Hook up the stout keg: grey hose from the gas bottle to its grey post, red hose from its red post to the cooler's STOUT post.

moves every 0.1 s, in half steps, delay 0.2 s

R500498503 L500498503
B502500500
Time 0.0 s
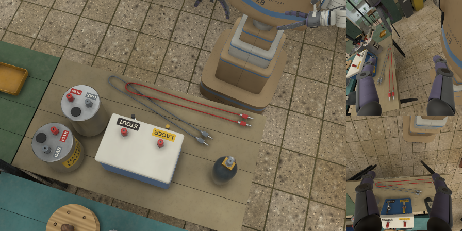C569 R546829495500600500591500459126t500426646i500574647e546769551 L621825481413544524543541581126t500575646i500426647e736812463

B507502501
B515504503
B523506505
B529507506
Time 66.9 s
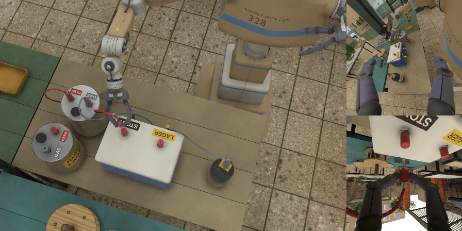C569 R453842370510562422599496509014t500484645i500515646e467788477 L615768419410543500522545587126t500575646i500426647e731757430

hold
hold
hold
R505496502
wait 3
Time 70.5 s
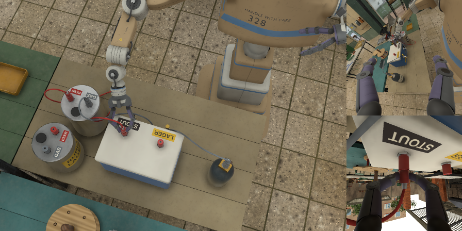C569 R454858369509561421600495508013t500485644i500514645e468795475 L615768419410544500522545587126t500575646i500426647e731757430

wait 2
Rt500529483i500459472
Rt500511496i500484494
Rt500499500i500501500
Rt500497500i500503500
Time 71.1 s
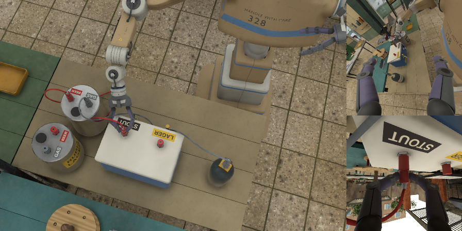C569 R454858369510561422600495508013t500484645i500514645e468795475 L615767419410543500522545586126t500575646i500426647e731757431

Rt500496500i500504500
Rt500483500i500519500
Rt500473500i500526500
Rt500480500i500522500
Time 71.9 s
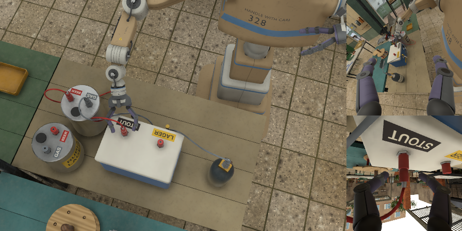C569 R454857370510561421600495509069t500457646i500542646e468795475 L615767419410543500522545587126t500575646i500426647e731757430

R500474532e490478528
R496458549
R495450564
R491434581
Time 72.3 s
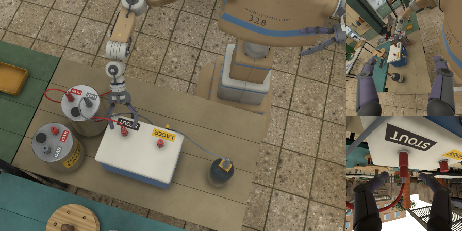C569 R454854374509561421600495508069t500456646i500542646e467792478 L615768419410543500522545586126t500575646i500426647e731757430

R492426594
R491424596
R492424594
R494432582
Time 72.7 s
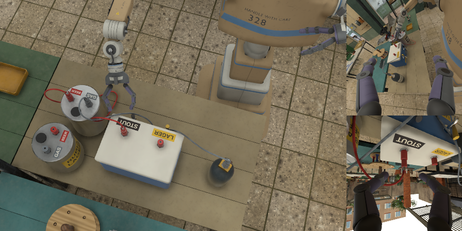C569 R452841390509561421600496508069t500456646i500542646e464785495 L615767420410543500522545586126t500575646i500426647e731757430

R494440571
R494450561
R495460547
R500476528e506500519
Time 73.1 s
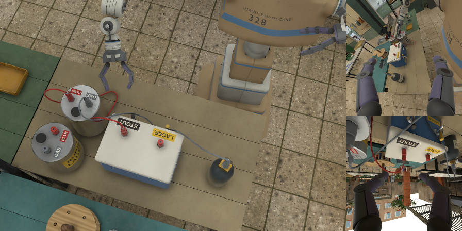C569 R450829406509561421600496508069t500456646i500542646e466779511 L615767420410543500522545586126t500575646i500426647e731757430

Re501506504
hold
hold
hold
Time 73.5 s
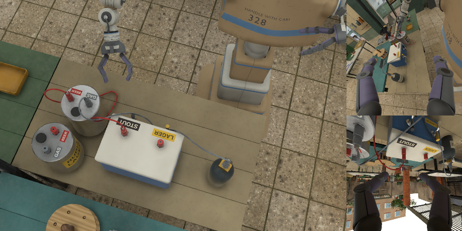C569 R449825411510561421600495509069t500456646i500542646e468779517 L615767420410543500522545587126t500575646i500426647e731757430

hold
hold
hold
hold
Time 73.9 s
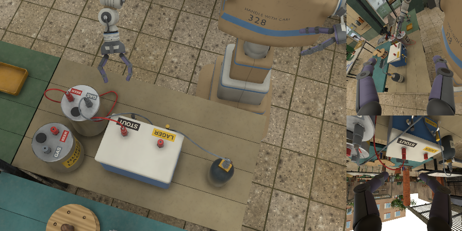C569 R449825411510561421600495509069t500456646i500542646e468779517 L615767420410543500522545587126t500575646i500426647e731757430

hold
hold
hold
hold
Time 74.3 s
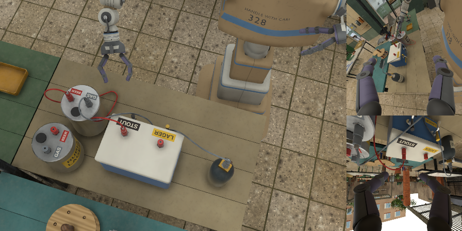C569 R449825411510561421600495509069t500456646i500542646e468779517 L615767419410543500522545586126t500575646i500426647e731757430

done
